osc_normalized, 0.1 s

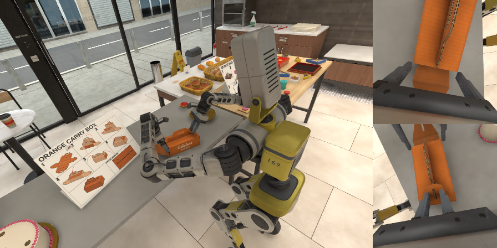R 428 20 94, 18 50 -85, 94 -35 0, 24. L 494 197 63, -9 -24 -97, -94 35 0, 110. Base. Camera -196 607 781, 60 -53 -60, -71 -70 -10

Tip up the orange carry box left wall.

[0.000, 0.000, 0.000, 0.000, 0.000, 0.000, 0.56, 0.000, 0.000, 0.000, 0.000, 0.000, 0.000, -1.00, 0.000, 0.000, 0.000]
